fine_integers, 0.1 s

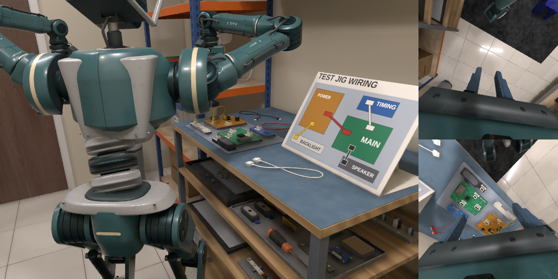R 359 -218 249, 2 1 -100, 3 100 1, 103. L 315 326 242, -1 0 -100, -71 70 1, 30. Base. Camera -809 -331 424, 94 10 -33, 9 -99 -4
35916,-21842,24946,487,31183,116,10299,31536,32626,24176,12043,-28946,-66,2983,0,0,0

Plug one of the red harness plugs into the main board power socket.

36989,-23546,23968,2406,30063,458,9900,31530,32596,24191,12044,-28948,-69,2983,2,-1,1
